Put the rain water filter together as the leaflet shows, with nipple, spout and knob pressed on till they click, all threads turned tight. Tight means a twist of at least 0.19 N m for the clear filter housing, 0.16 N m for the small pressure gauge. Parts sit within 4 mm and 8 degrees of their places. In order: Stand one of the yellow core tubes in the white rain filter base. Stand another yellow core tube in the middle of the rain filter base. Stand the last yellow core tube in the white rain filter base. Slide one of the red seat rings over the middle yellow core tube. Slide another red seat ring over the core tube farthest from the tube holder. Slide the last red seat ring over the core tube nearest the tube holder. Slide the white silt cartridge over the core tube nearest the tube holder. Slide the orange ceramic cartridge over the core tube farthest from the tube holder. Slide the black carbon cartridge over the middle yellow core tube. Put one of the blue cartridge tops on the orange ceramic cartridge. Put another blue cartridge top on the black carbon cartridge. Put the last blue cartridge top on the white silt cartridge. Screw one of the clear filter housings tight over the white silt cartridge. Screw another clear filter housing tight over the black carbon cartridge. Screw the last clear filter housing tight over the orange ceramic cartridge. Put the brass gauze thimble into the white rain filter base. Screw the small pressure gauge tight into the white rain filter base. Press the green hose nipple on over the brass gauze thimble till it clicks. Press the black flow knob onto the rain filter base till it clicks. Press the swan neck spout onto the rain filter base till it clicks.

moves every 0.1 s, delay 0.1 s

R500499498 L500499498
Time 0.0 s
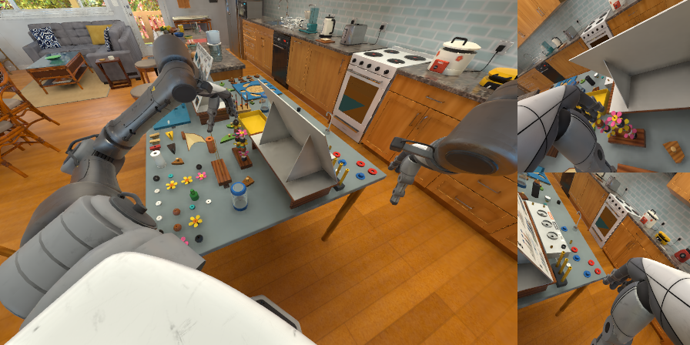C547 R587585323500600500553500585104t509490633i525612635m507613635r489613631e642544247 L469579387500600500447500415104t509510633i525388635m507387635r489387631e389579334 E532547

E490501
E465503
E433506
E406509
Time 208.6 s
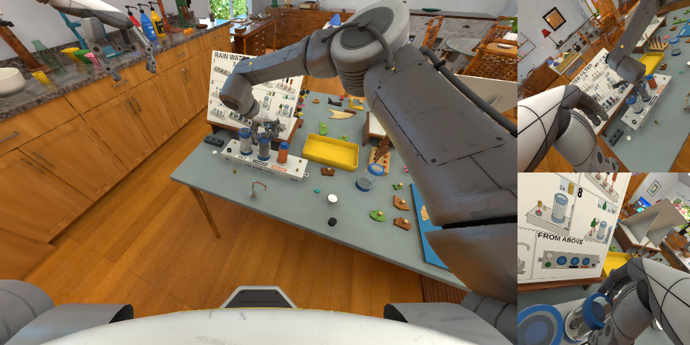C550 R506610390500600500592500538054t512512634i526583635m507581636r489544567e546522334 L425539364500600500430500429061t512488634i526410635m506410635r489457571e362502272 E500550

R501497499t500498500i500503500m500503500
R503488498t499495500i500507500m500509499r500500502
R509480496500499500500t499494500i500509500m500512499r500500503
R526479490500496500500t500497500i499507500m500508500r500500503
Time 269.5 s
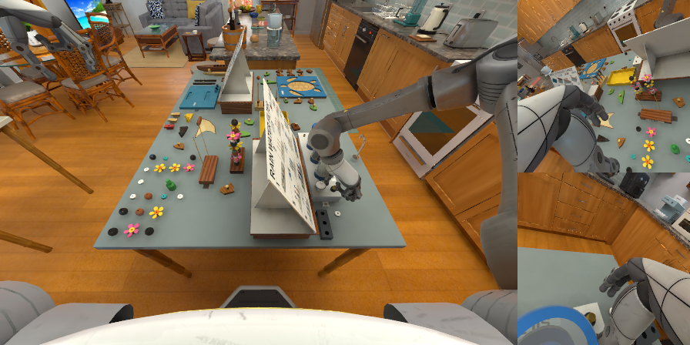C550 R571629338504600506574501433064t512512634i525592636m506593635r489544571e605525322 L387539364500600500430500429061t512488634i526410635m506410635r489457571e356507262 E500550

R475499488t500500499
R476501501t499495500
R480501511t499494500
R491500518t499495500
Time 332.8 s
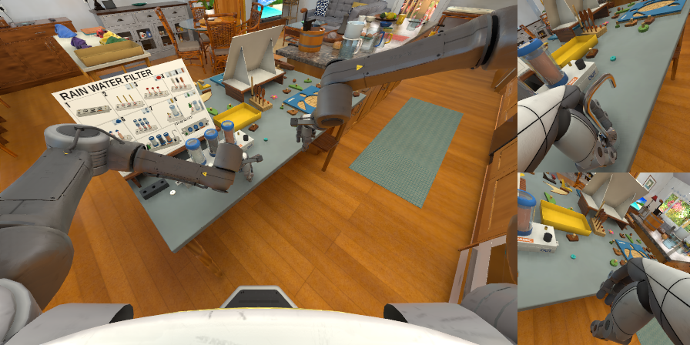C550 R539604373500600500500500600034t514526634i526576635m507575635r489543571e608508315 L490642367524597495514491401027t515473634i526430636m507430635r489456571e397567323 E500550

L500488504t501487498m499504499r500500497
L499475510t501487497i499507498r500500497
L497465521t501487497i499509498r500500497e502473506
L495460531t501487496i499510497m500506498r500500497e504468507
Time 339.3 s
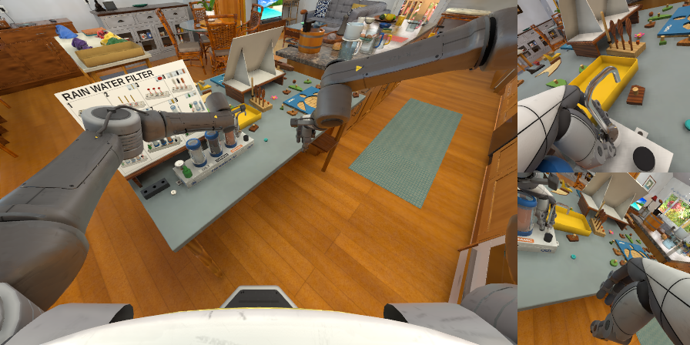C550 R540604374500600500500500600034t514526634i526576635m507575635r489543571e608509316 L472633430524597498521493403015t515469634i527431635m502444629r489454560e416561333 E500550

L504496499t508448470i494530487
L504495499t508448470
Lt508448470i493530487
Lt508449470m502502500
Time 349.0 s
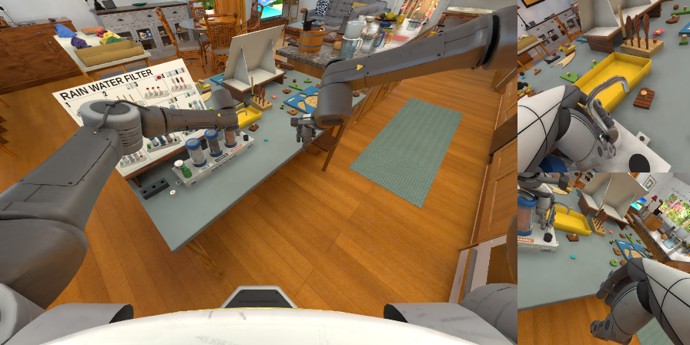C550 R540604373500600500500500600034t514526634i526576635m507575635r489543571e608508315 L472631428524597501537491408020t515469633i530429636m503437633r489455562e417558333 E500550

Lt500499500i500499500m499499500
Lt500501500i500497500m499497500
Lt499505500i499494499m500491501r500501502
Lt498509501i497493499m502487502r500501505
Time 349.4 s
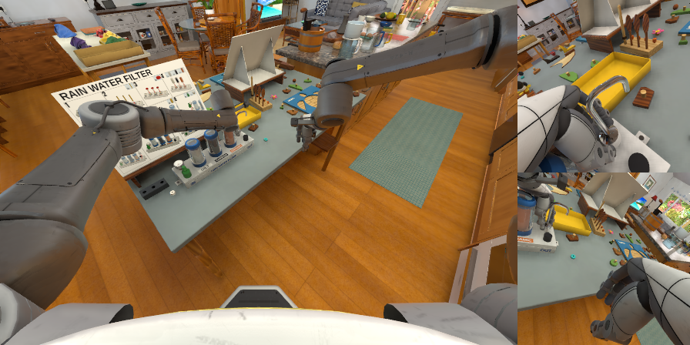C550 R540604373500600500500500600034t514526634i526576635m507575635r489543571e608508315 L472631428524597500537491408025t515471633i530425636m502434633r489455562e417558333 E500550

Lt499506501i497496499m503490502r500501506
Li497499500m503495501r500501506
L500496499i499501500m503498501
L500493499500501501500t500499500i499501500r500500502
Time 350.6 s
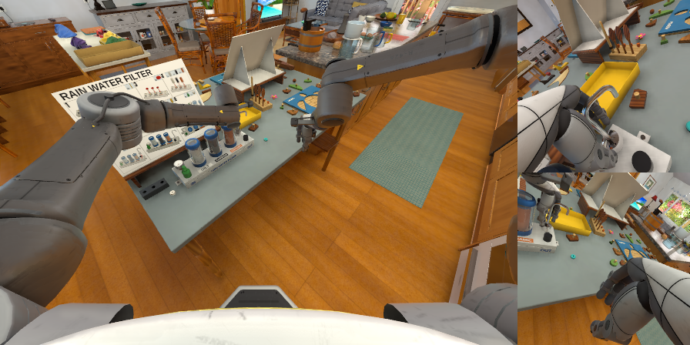C550 R540604373500600500500500600034t514526634i526576635m507575635r489543571e608508315 L473626428511599500523498403040t514477634i526421635m507422636r490457571e418554333 E500550

hold
L499500499t500499500i500502500m500502500
L499500500t501495500i500505500m500506500
Lt501492500i500508500m500509500
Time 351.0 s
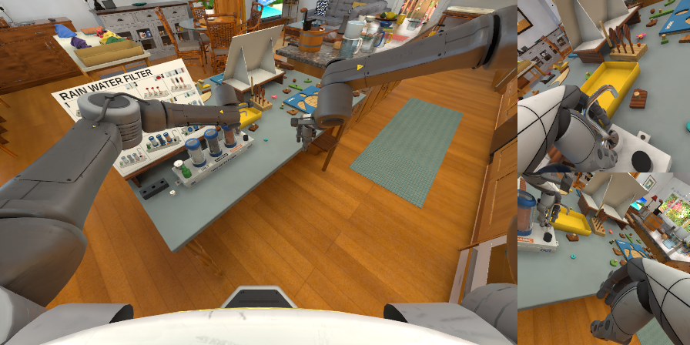C550 R540604373500600500500500600034t514526634i526576635m507575635r489543571e608508315 L473626428510599500523498403038t514477634i526422635m507423636r490457571e419554334 E500550

L500499499501501500500t502490500i500510500m500510500
Lt501491500i500505500m500506500
Lt500497500i500505500m500505500
Lt500498500i500504500
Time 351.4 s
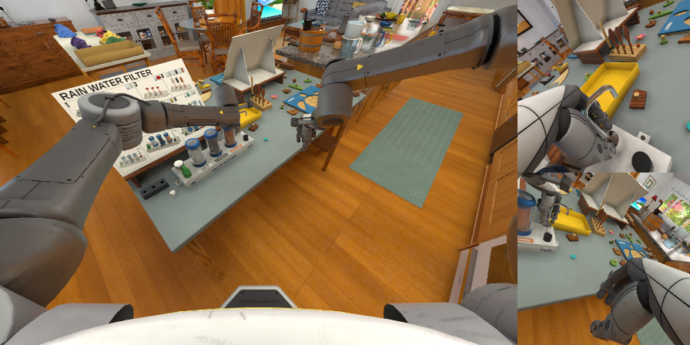C550 R540604373500600500500500600034t514526634i526576635m507575635r489543571e608508315 L473626428510599501522499402017t516466634i526431635m507433636r490457571e419555333 E500550

Lt500497499i500503499m500504498
Lt501485496i499507498m499509496r500500497
Lt502476491i498511496m499513494
L500501498t502478491i498511496m499512495r500500497
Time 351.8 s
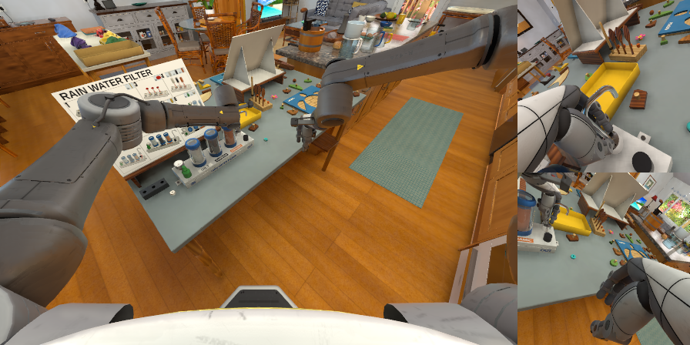C550 R540604373500600500500500600034t514526634i526576635m507575635r489543571e608508315 L473626428510599501522499402006t517460633i525438634m506437634r490457570e419555333 E500550

L499503499t501486495i499504499m500509497r500500497
L500504499t500489496i500502499m500505499r500500497
L500505499499499500500t500491497i500501500m500503500r500500497
L500506498499495499500t500495498i500499500m500501500r500500497
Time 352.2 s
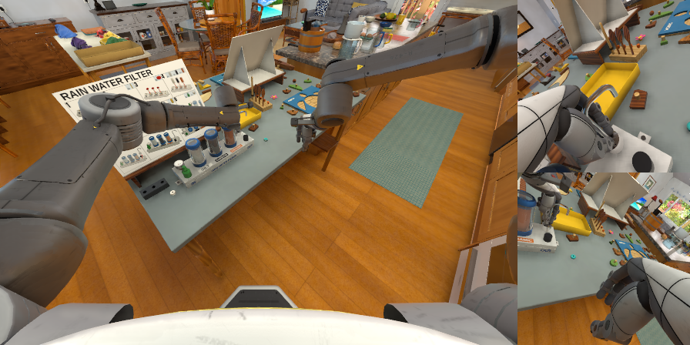C550 R540604373500600500500500600034t514526634i526576635m507575635r489543571e608508315 L473627429510599502522499402002t517459633i525441633m506440633r490457566e419555334 E500550

L500506498499490499500t499498499i500497501m501499501r500499497
L500506498499488500500t499499500i500497501m501499502
L500505498500488500500t499499500m500500502r500499499e515504504
L500505498500489500500t500495499i500501500m500501501r499499499
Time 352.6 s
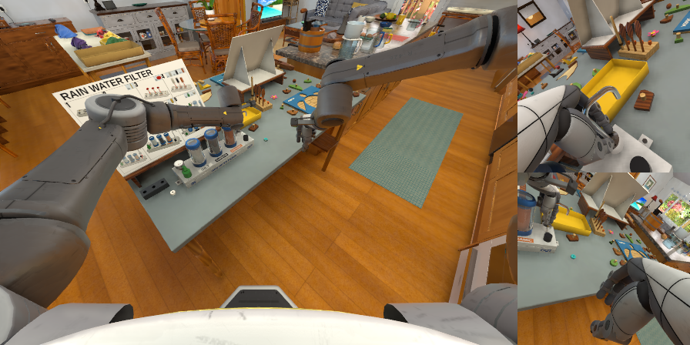C550 R540604373500600500500500600034t514526634i526576635m507575635r489543571e608508315 L473627429510599503535499406005t517461633i525438634m507439633r490456563e421556334 E500550

L501505497499490500500t500495499i500501500
L501505497499493500500t500496499r500499499
Lt500498499i500499500m500501501
Lt500499500i501498501r500500501
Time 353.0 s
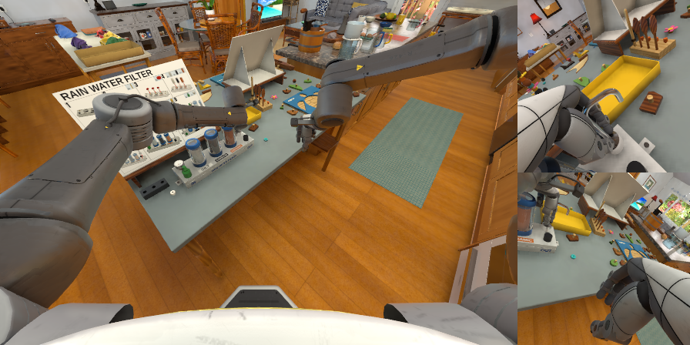C550 R540604373500600500500500600034t514526634i526576635m507575635r489543571e608508315 L473627429510599504546499411005t517461633i525439634m507439633r489454562e424556335 E500550

Lt499500500m500500502r500501503
hold
L500501498t499504500i500496500m500495502r500501503
L500498498t498511500i500488500m500487502r500501505
L500498498t497515500i500484500m500482501r500501506
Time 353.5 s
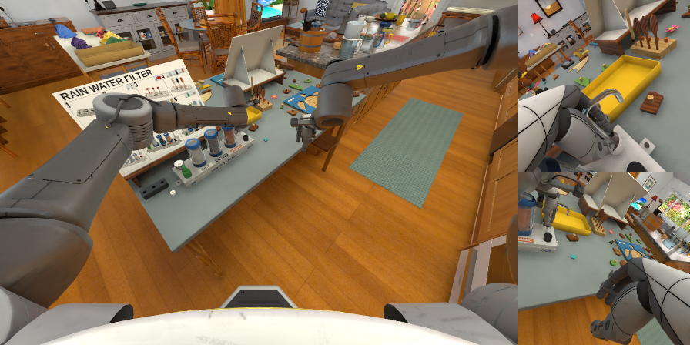C550 R540604373500600500500500600034t514526634i526576635m507575635r489543571e608508315 L473627429510599504546499411009t516463634i526436635m507439634r489455565e424556335 E500550

Lt498513500m500486500r500501505
hold
L499498498500501499500r500500501
L499499499499507497500
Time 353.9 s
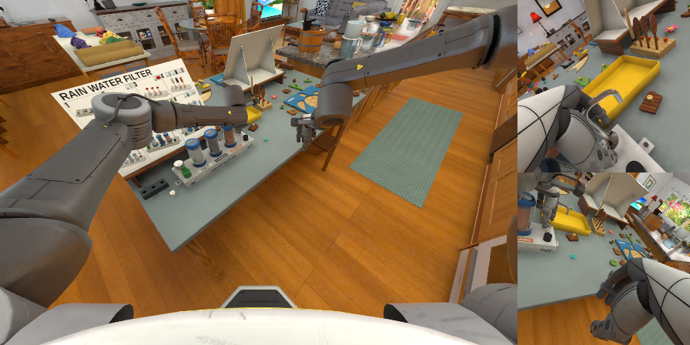C550 R540604373500600500500500600034t514526634i526576635m507575635r489543571e608508315 L473626428510599504546499411041t514478634i526421635m507421635r489457571e424555335 E500550

L498500500499514495500
L498501500499516494500
L498501499498517494500
L498500499498517493500e492500498
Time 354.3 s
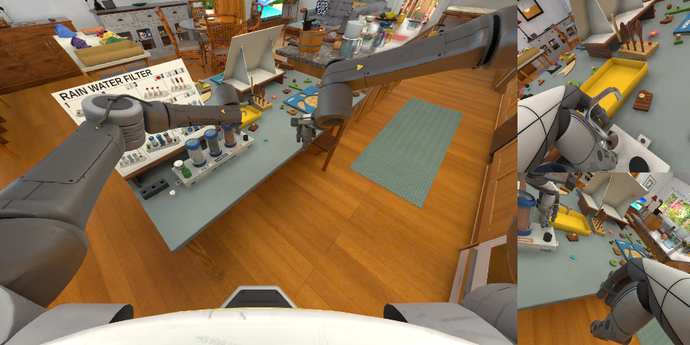C550 R540604373500600500500500600034t514526634i526576635m507575635r489543571e608508315 L473627428516599500531495405042t514479634i526420635m507420635r489457571e419556333 E500550

L498501500499515494500
L499504499500509496500
L499508498
L498509498500501499500
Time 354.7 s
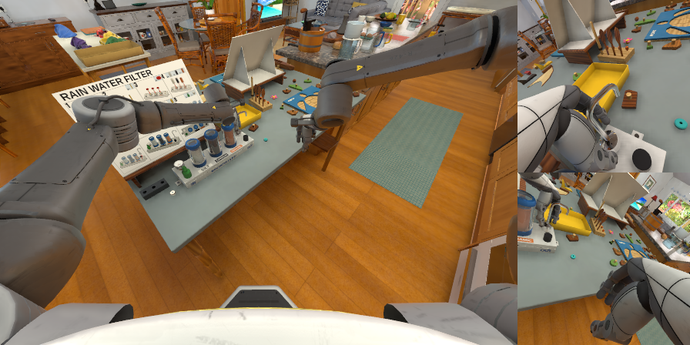C550 R540604373500600500500500600034t514526634i526576635m507575635r489543571e608508315 L473628429523597494510491401042t514479634i526420635m507420635r489457571e416556333 E500550

L499508498
L499504498
hold
Lt500500501
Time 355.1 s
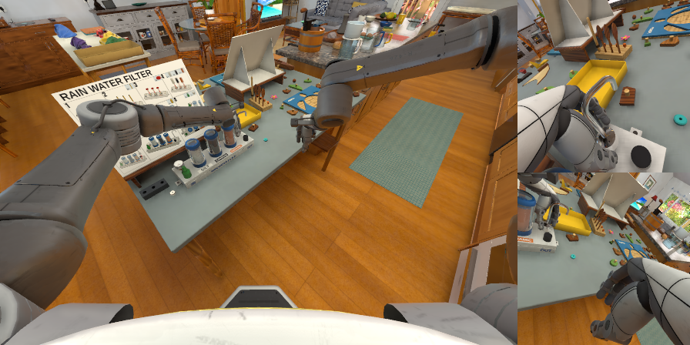C550 R540604373500600500500500600034t514526634i526576635m507575635r489543571e608508315 L473631428523597493509491401042t514478634i526420635m507420635r489457571e416558332 E500550

hold
L498500498t500499500i500501500m500501500
L499500498t501495500i500504501m500504501
Lt501494499i500504500
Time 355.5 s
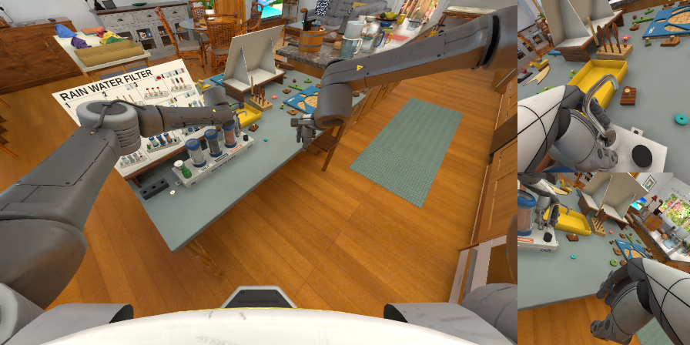C550 R540604373500600500500500600034t514526634i526576635m507575635r489543571e608508315 L473631429523597493509491401040t514477634i526421635m507421635r489457571e416558332 E500550

L500500498t501495500i500505500m500505500
Lt501496500i500506500m500506500
Li500505500m500506500
Lt500501500i500506500m500505500
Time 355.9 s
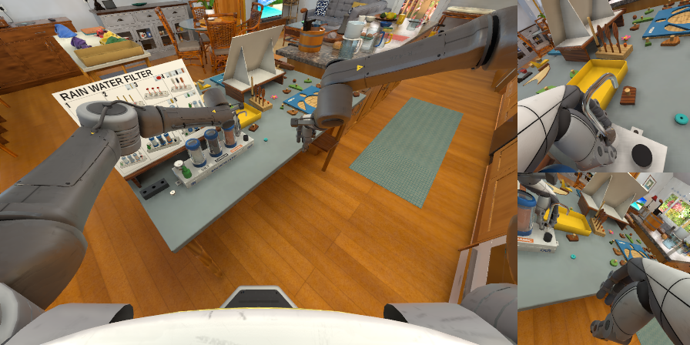C550 R540604373500600500500500600034t514526634i526576635m507575635r489543571e608508315 L473632428523597494509491401028t515472634i526427636m507427636r489457571e416559332 E500550

Lt500497499i500502499m500501499
L500499498500499500500t501491498i499504499m500503498r500500498
L500499498500495500500t501485496i499505498m500505497r500500497
L500499498500491500500t501485496i499507498m500506498r500500497
L500499498500489500500t501486497r500500497
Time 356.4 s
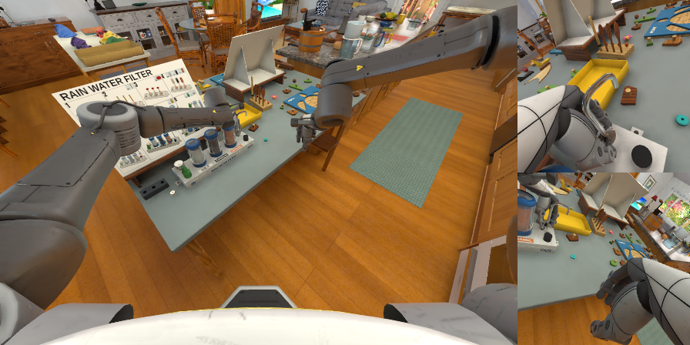C550 R540604373500600500500500600034t514526634i526576635m507575635r489543571e608508315 L473632428524597494512491401026t515471634i526429635m507429635r489457569e416559332 E500550

L500498498500488500500t501486497r500500497
L500499498500489500500t501486497r500500497
L500499499501492500500t501486497r500499497
L500499499501496501500t501486496r500499497
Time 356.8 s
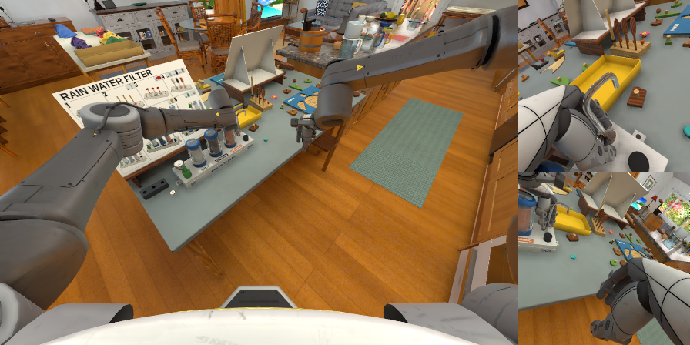C550 R540604373500600500500500600034t514526634i526576635m507575635r489543571e608508315 L473632428524597498529491405025t515470634i526429635m507429635r489457566e417560332 E500550

Lt501486496r500499497
L500499499500499500500t501486496r500499497
Lt501486496
Lt501486496r500499499
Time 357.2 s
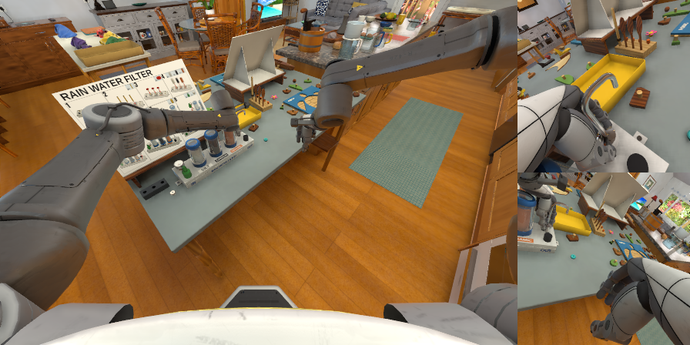C550 R540604373500600500500500600034t514526634i526576635m507575635r489543571e608508315 L473632429524597500533492406025t515471634i526429635m507429635r489455562e417560333 E500550

Lt501490498i499505499m500504499
L500498499t500496500i500502500m500502500
Lt500501500i500499500m500499500r500501500
hold
Li500499500
Lt500500499i500499500m500499500
Lt500502500i500497500m500497500
Lt499505500i500494500m500493500r500500503
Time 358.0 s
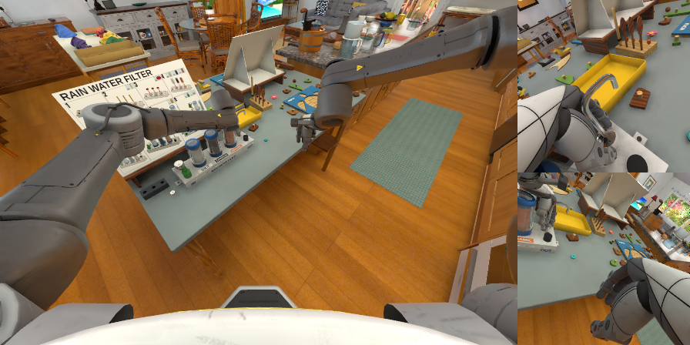C550 R540604373500600500500500600034t514526634i526576635m507575635r489543571e608508315 L473631429524597500533492406029t515473634i526428636m507428635r489455561e417560333 E500550

L499498498m500495500r500501506
L499495498t500502500m500497500r500500507
L499491498500501501500r500501506
L500490498500502504500r500501504e507492503
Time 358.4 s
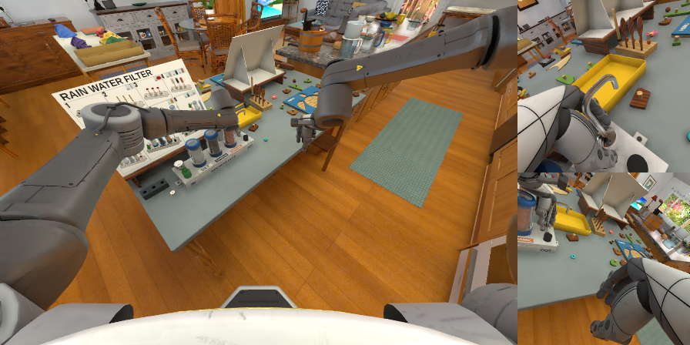C550 R540604373500600500500500600034t514526634i526576635m507575635r489543571e608508315 L473631428524597500533492406039t514477634i526422636m507422635r489456566e417559332 E500550

L501490498501502507500r500501503e511491505
L502489498502502509500
L502490498502502509500
L501493499501502505500
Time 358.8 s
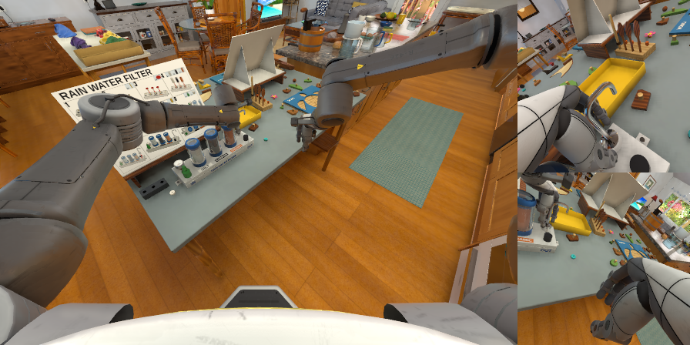C550 R540603373500600500500500600034t514526634i526576635m507575635r489543571e608508315 L473626428515599501531496405039t514477634i526422636m507422635r489457571e419555333 E500550

hold
hold
hold
L500500498t500497500i500504500m500504500
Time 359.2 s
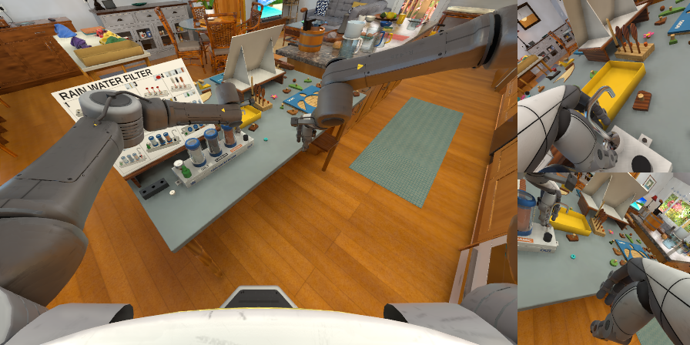C550 R540603373500600500500500600034t514526634i526576635m507575635r489543571e608508315 L473625428511599501529498404039t514477634i526422636m507422635r489457571e420554334 E500550

Lt501494500i500508500m500507500
L500500498t501491501i500510500m500510500
Lt502490501i500506500m500505500
Lt501497500i500505500m500505500
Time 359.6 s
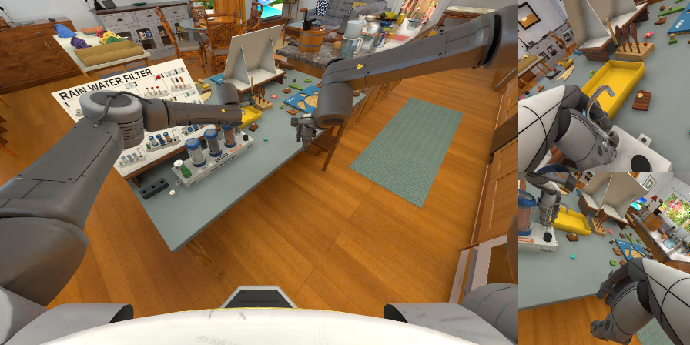C550 R540603373500600500500500600034t514526634i526576635m507575635r489543571e608508315 L473625428511599501529498404023t515470634i526431636m507430635r489457571e420554334 E500550

Lt501496500m500503500
Lt501493498i499504499m499504499
Lt500499500i500501500m500501500
Lt500501500
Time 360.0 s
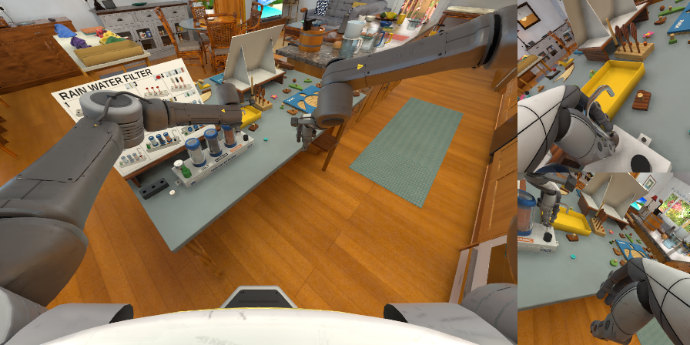C550 R540603373500600500500500600034t514526634i526576635m507575635r489543571e608508315 L473625428511599501529498404011t516462634i525435635m507434635r489457571e420554334 E500550

Li500499500
L500501499
L500503499
L499505498
L499506498
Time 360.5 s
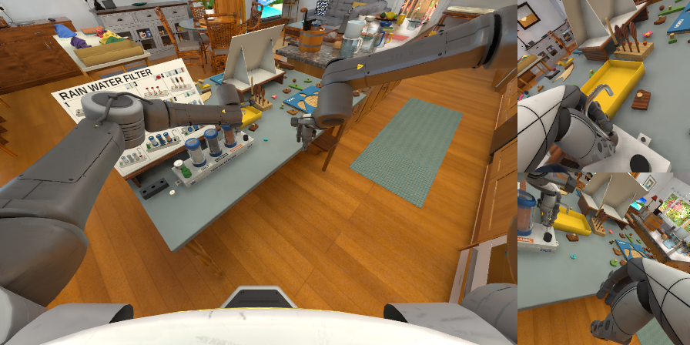C550 R540603373500600500500500600034t514526634i526576635m507575635r489543571e608508315 L474626428511599501529498404014t516465634i526434635m507434635r489457571e420554334 E500550

L499508498
L499510498
L499512497m499499502
L500514497t500499500m499497503
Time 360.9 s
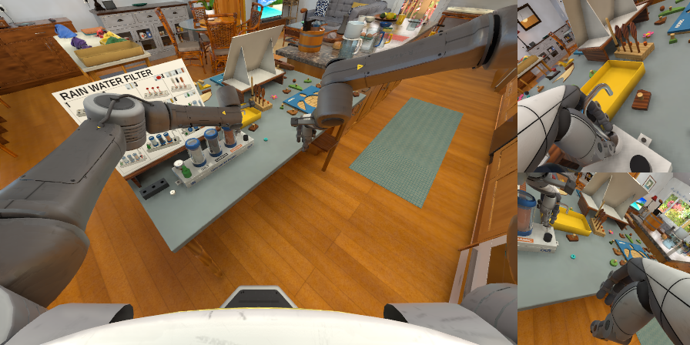C550 R540603373500600500500500600034t514526634i526576635m507575635r489543571e608508315 L473627429511599502529499404014t516465634i525434635m507436633r489457571e420556334 E500550

L500515497499500500500t501493498i500503499m500499501r500499499
L499516496t501492498m500499502r500499497
Lt501492498
Lt500493499r500500497
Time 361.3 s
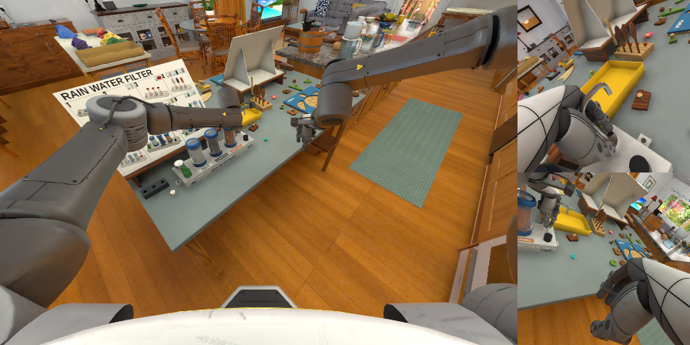C550 R540603373500600500500500600034t514526634i526576635m507575635r489543571e608509316 L473627430510599503529500404012t516464634i526436634m507435631r489456570e421557335 E500550

hold
Lt500493498
L499514497t500494498
L499508497t500499499i500496500m500496503r500500501
L499501497t499507500i500489501m500489504r500500503
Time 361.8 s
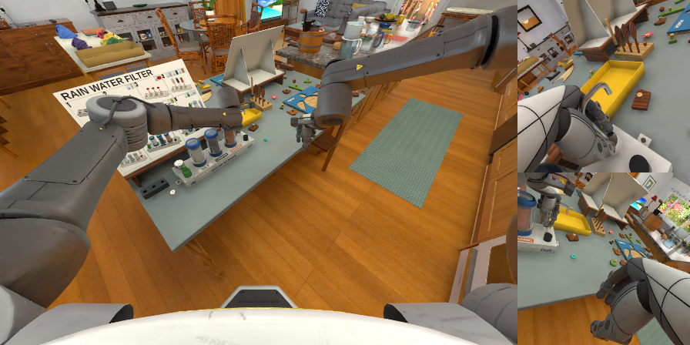C550 R539603374500600500500500600034t514526634i526576635m507575635r489543571e607509316 L473627430510599503529500404012t516464634i526437634m507435631r489456567e421557335 E500550

L499498497t498514500i500485501m500485504r500500504
L499495497t498515500i500488500m500485503
Lt499509500i500494500
Lt500503500m500498500
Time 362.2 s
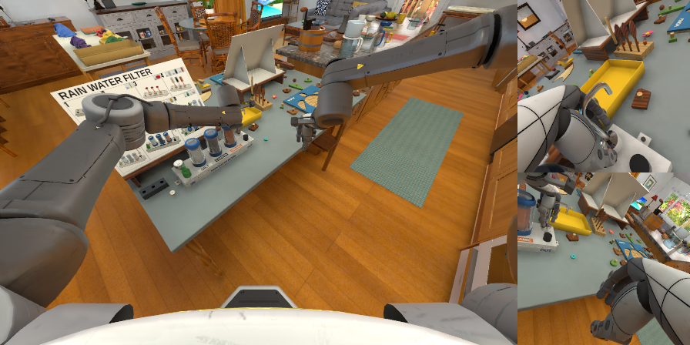C550 R540603373500600500500500600034t514526634i526576635m507575635r489543571e608508314 L473626428511599502529498404041t514478634i526421635m507420635r489456571e420555333 E500550

L499500498499500496500
L498502500498500493500m500501500e499502499
L497502500498501491500
L497502500498501491500
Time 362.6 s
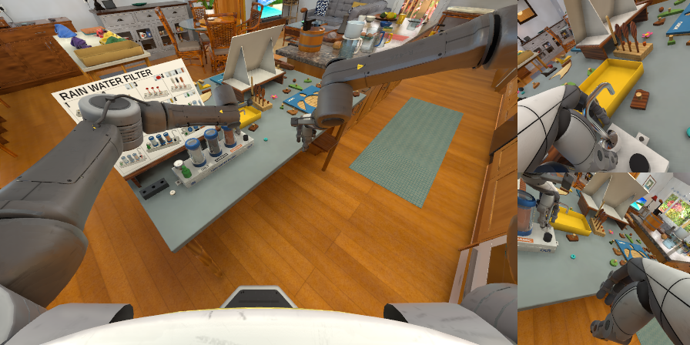C550 R540604373500600500500500600034t514526634i526576635m507575635r489543571e608508315 L473627428517599500529495404043t514479634i526420635m507419635r489456571e418556333 E500550

L497505499
L498508498500500498500
L500508498
L500506499
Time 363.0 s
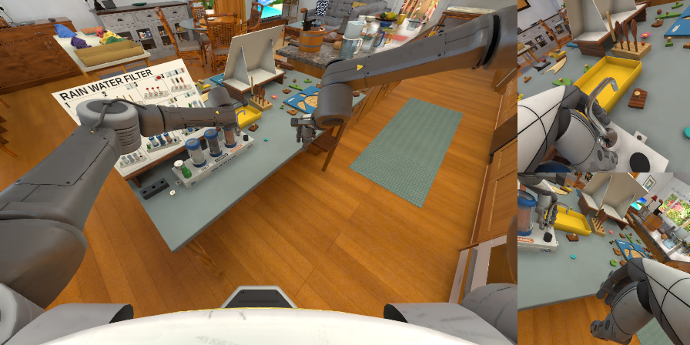C550 R540604373500600500500500600034t514526634i526576635m507575635r489543571e608508315 L473630428524597498527491404043t514479634i526420635m507420635r489456571e416558333 E500550

L500503499
hold
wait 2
L499500498t500497500i500503500m500503500
Lt501496500i500504500m500505500
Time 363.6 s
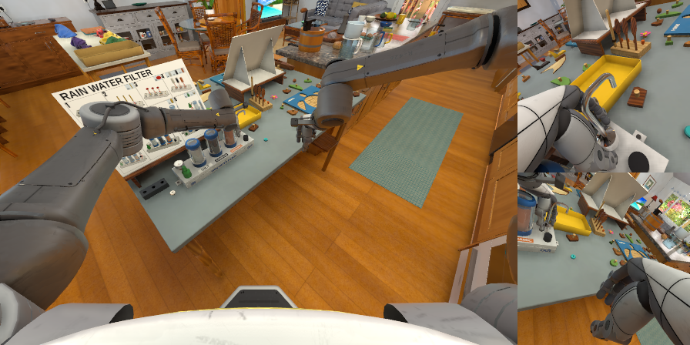C550 R540604373500600500500500600034t514526634i526576635m507575635r489543571e608508315 L473631428524597498527491404043t514479634i526420635m507420635r489456571e417559333 E500550

Lt501496500i500504500m500505500
Lt501497500i500504500m500505500
Lt500497500i500504500m500505500
Lt500497500i500504500m500505500
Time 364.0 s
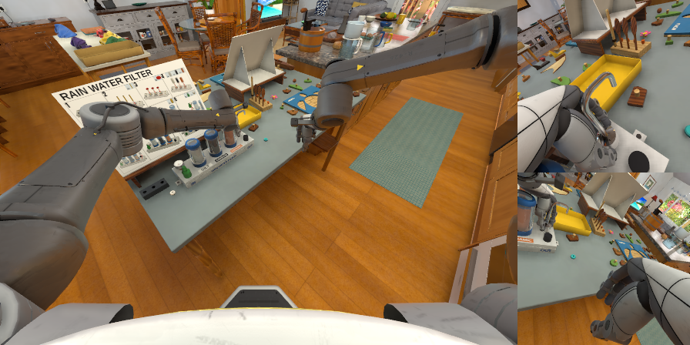C550 R540604373500600500500500600034t514526634i526576635m507575635r489543571e608508315 L473632428524597498527491404032t514474634i526426635m507426635r489456571e417559332 E500550

Lt500497500i500504500m500505500
Lt500497500i500505500m500501500
Li500501500m500502499
Lt501491498i499503499m500505498r500500498
L500498498t501485496i499506498m500508497r500500497
L500497499t501484496i499508498m500508497r500500497
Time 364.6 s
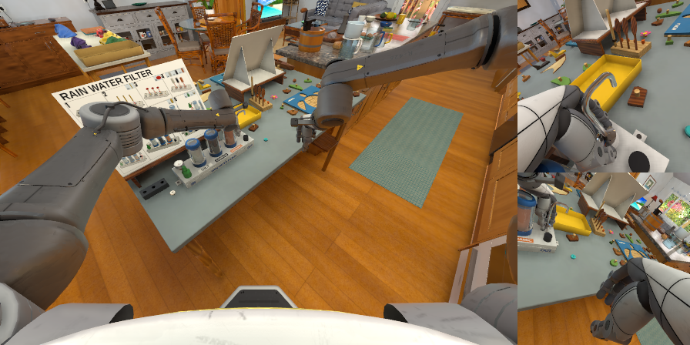C550 R540604373500600500500500600034t514526634i526576635m507575635r489543571e608508315 L473632428524597498527491404026t515472634i526429635m507430635r489456570e417559332 E500550

L500496499t501484496i499509498m499510497r500500497
L500496498t501484496r500500497
L500496498t501484496r500500497
Lt501484496r500499497
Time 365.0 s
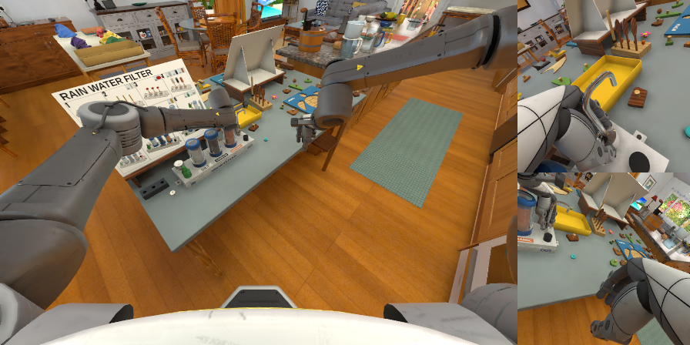C550 R540604373500600500500500600034t514526634i526576635m507575635r489543571e608508315 L473631428524597498528491404024t515471634i526429636m506431635r489456566e417559332 E500550

Lt501484496m500508497r500499497
Lt501484496i498509497r500499497
Lt501484496r500499497
L500495499t501484496
